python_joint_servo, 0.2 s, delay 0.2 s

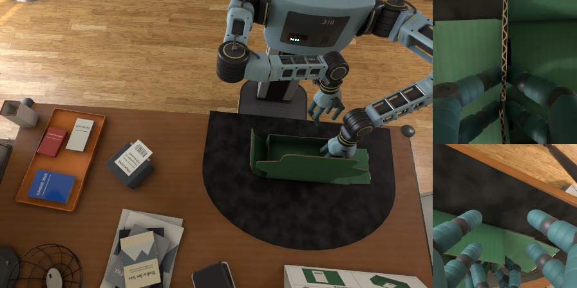R joints 101 9 -93 113 -99 77 168, 362 92 88, 28 19 -94, -48 88 4, 41, tips 19 -29 131, 19 29 131, -19 29 131, -19 -31 131. L joints 115 35 -124 107 -91 60 -21, 509 140 28, 27 0 -96, 0 -100 0, 0, tips 19 5 130, 19 -7 130, -19 -8 126, -19 6 127. Torso joints 589. Base. Camera 835 -219 980, -34 -6 -94, -13 99 -2
right.servo_j([1.762, 0.162, -1.630, 1.976, -1.736, 1.351, 2.927])
right.gripper.move(0.041)
right.move_thumb(0.019, -0.029, 0.131)
right.move_index(0.019, 0.029, 0.131)
right.move_middle(-0.019, 0.029, 0.131)
right.move_ring(-0.019, -0.031, 0.131)
left.servo_j([2.000, 0.619, -2.169, 1.862, -1.590, 1.047, -0.364])
left.gripper.move(0.000)
left.move_thumb(0.019, 0.005, 0.130)
left.move_index(0.019, -0.007, 0.130)
left.move_middle(-0.019, -0.008, 0.126)
left.move_ring(-0.019, 0.006, 0.127)
torso.move(0.589)
base.move(0.000, 0.000, 0.000)

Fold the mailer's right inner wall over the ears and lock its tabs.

right.servo_j([1.742, 0.721, -1.442, 2.101, -1.337, 1.445, 2.778])
right.move_thumb(0.019, -0.029, 0.130)
right.move_ring(-0.019, -0.030, 0.131)
left.servo_j([2.009, 0.608, -2.192, 1.857, -1.572, 1.031, -0.369])
left.move_thumb(0.019, -0.018, 0.115)
left.move_index(0.019, 0.030, 0.100)
left.move_middle(-0.019, 0.006, 0.119)
left.move_ring(-0.019, -0.008, 0.119)
torso.move(0.588)
